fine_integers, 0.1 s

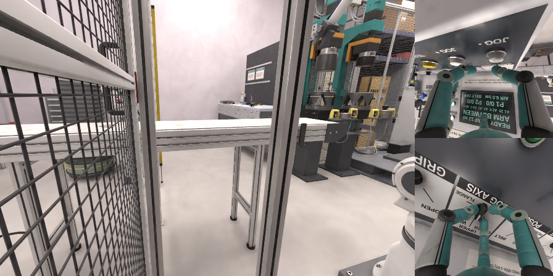R 606 11 942, 0 0 -100, -2 100 0, 24, tips 0 -20 147, 17 10 147, -18 11 146. L 465 249 970, 73 -24 -65, -3 92 -38, 91, tips 0 25 147, 21 -12 147, -96 -56 128. Base. Camera 903 -2443 1014, 25 94 -24, 97 -26 1
60603,1127,94228,271,-31393,18,2422,0,-1977,14673,1723,999,14690,-1772,1057,14630,46548,24949,96996,-2357,22989,-4386,9093,0,2492,14675,2097,-1212,14678,-9641,-5551,12779,0,0,0

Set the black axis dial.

60676,1041,94253,-1310,-31376,-21,1815,0,-1685,14666,1378,860,14671,-1568,919,14624,46893,21560,97748,-3856,22679,-3717,9099,0,2527,14659,2086,-1195,14670,-9727,-5596,12657,2,4,-1
